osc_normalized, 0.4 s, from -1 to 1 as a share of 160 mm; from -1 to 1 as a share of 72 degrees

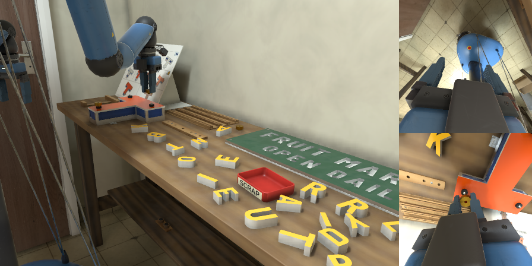R 504 -140 116, -1 0 -100, 7 100 0, 24. L 228 229 107, 0 0 -100, 10 -99 0, 92. Base. Camera -563 -827 360, 87 39 -32, 41 -91 -1

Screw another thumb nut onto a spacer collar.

[0.000, 0.000, 0.000, 0.000, 0.000, 0.000, 0.99, 0.000, 0.000, 0.000, 0.000, 0.000, 0.000, -0.96, 0.004, 0.009, 0.000]
